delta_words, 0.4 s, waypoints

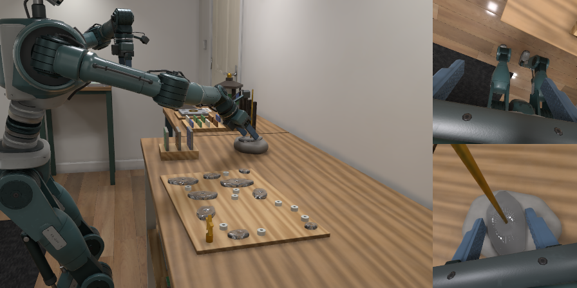R 126 329 1424, 59 71 39, 56 0 -83, 57. L -336 137 1520, 0 100 0, 40 0 -92, 110. Base. Camera 387, 0 25 97, 100 -2 0

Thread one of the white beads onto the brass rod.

R left 49 up 10 near 134 ccw 15 close 31 L right 0 B500500500
